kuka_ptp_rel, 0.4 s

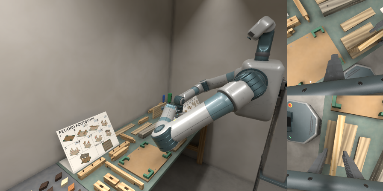R joints 64 25 -94 101 63 -80 -12, 526 -69 135, 0 0 -100, 100 2 0, 50. L joints 47 41 -73 118 45 -75 49, 541 131 176, 27 -23 -94, -40 -91 10, 0. Torso joints 931. Base. Camera 27 1078 823, 57 -77 -31, -80 -60 1

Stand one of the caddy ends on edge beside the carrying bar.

R: PTP_REL {A1 -1.18, A2 -0.35, A3 -0.40, A4 -1.57, A5 -1.05, A6 1.17, A7 -0.68}
L: GRIP(0.1)
